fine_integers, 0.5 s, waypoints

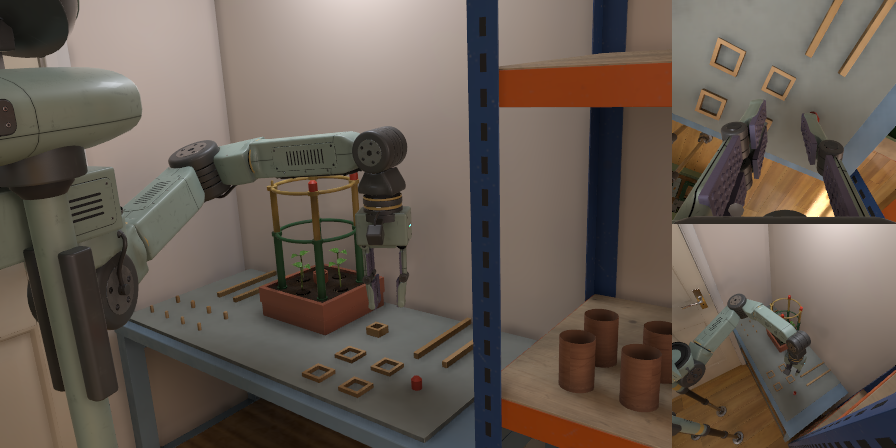R 589 -285 150, 0 0 -100, 26 -97 0, 32. Base. Camera -314 -734 543, 83 50 -25, 49 -87 -7
58855,-28508,14992,-31127,-4069,24,3177,0,0,0

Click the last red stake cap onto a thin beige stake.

55193,-34792,6489,-31317,-2115,47,3177,-7,-1,-1
